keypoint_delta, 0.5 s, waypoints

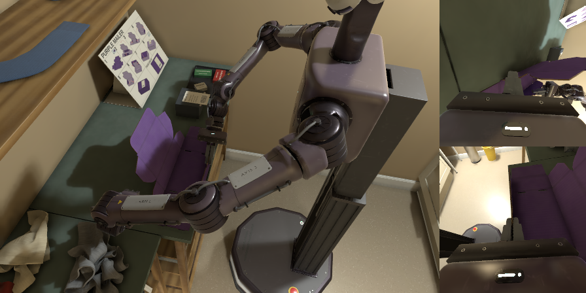R -7 968 777, -14 63 -76, -98 3 21, 3. L -239 953 589, 15 64 75, 13 -76 63, 0. Base. Camera 1823, 3 75 66, 100 -4 0

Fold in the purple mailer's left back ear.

R499500499499502502508502500 L560525533463515493460512491 B500500500
